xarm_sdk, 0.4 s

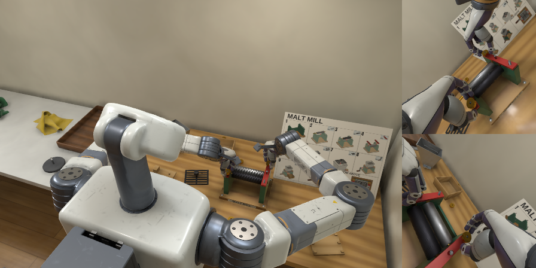R 655 -188 875, -1 -1 -100, 88 48 -1, 30, tips 15 25 124, 24 69 125, 7 69 125, -10 40 66, -22 39 59. L 549 -40 875, 0 -1 -100, -98 20 0, 30, tips 15 -25 124, 24 -70 126, 7 -69 125, -10 -40 66, -21 -39 59. Base. Camera -289 -301 1780, 71 31 -63, 38 -92 -3
right.set_servo_cartesian([655.2, -187.6, 874.6, -179.5, 0.2, 118.8])
right.set_gripper_position(264)
right.move_thumb(15.4, 24.6, 124.5)
right.move_index(23.7, 69.4, 125.3)
right.move_middle(6.5, 69.4, 125.4)
right.move_ring(-10.1, 40.3, 65.8)
right.move_little(-21.6, 38.8, 59.4)
left.set_servo_cartesian([549.5, -40.0, 875.3, -179.8, -0.5, -101.7])
left.set_gripper_position(263)
left.move_thumb(15.1, -24.9, 124.3)
left.move_index(24.2, -69.8, 125.8)
left.move_middle(6.5, -69.2, 125.1)
left.move_ring(-9.6, -39.9, 65.7)
left.move_little(-21.4, -38.9, 59.4)
base.move(0.0, 0.0, 0.0)

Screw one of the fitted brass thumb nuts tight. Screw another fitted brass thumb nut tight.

right.set_servo_cartesian([656.2, -187.7, 874.3, -179.4, 0.1, 154.4])
right.set_gripper_position(263)
right.move_thumb(15.4, 24.1, 124.5)
right.move_middle(6.6, 69.2, 125.3)
right.move_ring(-10.1, 40.4, 66.0)
right.move_little(-21.4, 38.8, 59.4)
left.set_servo_cartesian([550.3, -40.6, 874.7, -180.1, 0.0, -65.8])
left.set_gripper_position(265)
left.move_thumb(15.3, -25.0, 124.3)
left.move_middle(6.0, -68.8, 125.0)
left.move_ring(-9.6, -40.0, 65.8)
left.move_little(-20.9, -39.2, 59.5)
base.move(0.0, 0.1, 0.0)
